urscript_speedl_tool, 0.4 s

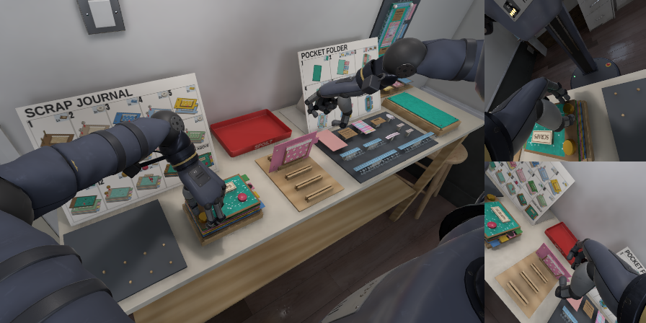R 234 380 556, 0 100 0, -77 -1 64, 23, tips 16 20 107, 17 74 107, 6 44 74, -10 40 66, -22 39 59. L -62 518 350, 1 100 1, -78 0 62, 31, tips 15 -24 124, 23 -70 125, 6 -70 125, -10 -40 66, -21 -39 60. Base. Camera 598, 4 69 72, 100 -6 0

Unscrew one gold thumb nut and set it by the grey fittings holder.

speedl(in_tool([0.000, 0.000, 0.000, 0.00, 0.00, 0.00]), a=5) # right
rq_move(193) # right
set_thumb([0.000, 0.000, 0.000]) # right
set_index([0.000, 0.000, 0.000]) # right
set_middle([0.000, 0.000, 0.000]) # right
set_ring([0.000, 0.000, 0.000]) # right
set_little([0.000, 0.000, 0.000]) # right
speedl(in_tool([0.000, 0.001, 0.001, 0.02, 0.00, 2.03]), a=5) # left
rq_move(172) # left
set_thumb([0.000, 0.000, 0.000]) # left
set_index([0.000, 0.000, 0.000]) # left
set_middle([0.000, 0.000, 0.000]) # left
set_ring([0.000, 0.000, 0.000]) # left
set_little([0.000, 0.000, 0.000]) # left
set_base([0.000, 0.000, 0.000])
